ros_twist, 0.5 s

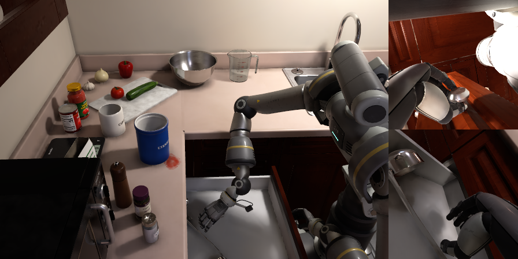R 556 -39 91, 33 -4 -94, 72 66 22, 32, tips 10 17 102, 20 62 107, 3 60 106, -11 60 102, -24 61 92. L 210 -81 42, 70 -39 -60, 49 87 1, 12, tips 13 -27 103, 17 -58 106, 3 -44 105, -10 -43 100, -23 -48 92. Camera 644 739 1119, -3 -81 -59, -100 4 0

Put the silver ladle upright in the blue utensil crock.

right_twist: {linear: {x: 0.052, y: -0.038, z: -0.073}, angular: {x: 0.27, y: 0.31, z: -0.20}}
right_gripper: {position: 0.030}
right_thumb: {thumb_x: 0.002, thumb_y: 0.002, thumb_z: 0.002}
right_index: {index_x: -0.002, index_y: -0.002, index_z: -0.001}
right_middle: {middle_x: 0.000, middle_y: 0.000, middle_z: 0.000}
right_ring: {ring_x: 0.000, ring_y: 0.000, ring_z: 0.000}
right_little: {little_x: 0.000, little_y: 0.000, little_z: 0.000}
left_twist: {linear: {x: 0.000, y: 0.000, z: 0.000}, angular: {x: 0.00, y: 0.00, z: 0.00}}
left_gripper: {position: 0.000}
left_thumb: {thumb_x: 0.000, thumb_y: 0.000, thumb_z: 0.000}
left_index: {index_x: 0.000, index_y: 0.000, index_z: 0.000}
left_middle: {middle_x: 0.000, middle_y: 0.000, middle_z: 0.000}
left_ring: {ring_x: 0.000, ring_y: 0.000, ring_z: 0.000}
left_little: {little_x: 0.000, little_y: 0.000, little_z: 0.000}
